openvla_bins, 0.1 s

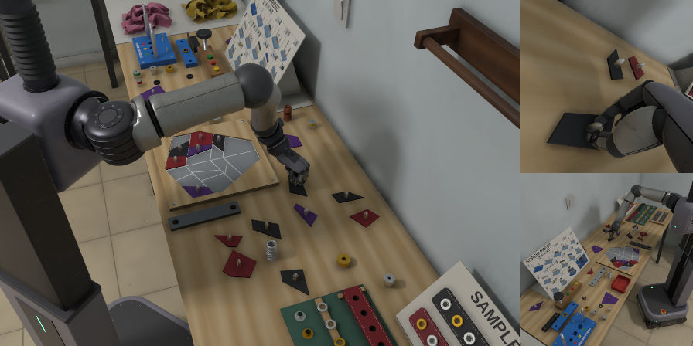R 103 23 1426, 1 73 68, 88 32 -36, 2, tips 13 28 104, 13 48 106, 6 37 56, -8 34 50. Base. Camera 1002, -1 -73 -68

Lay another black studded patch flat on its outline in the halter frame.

128 120 121 128 128 128 0 128 127 129 128 129 128 128 128 128 128 129 128 128 128 128
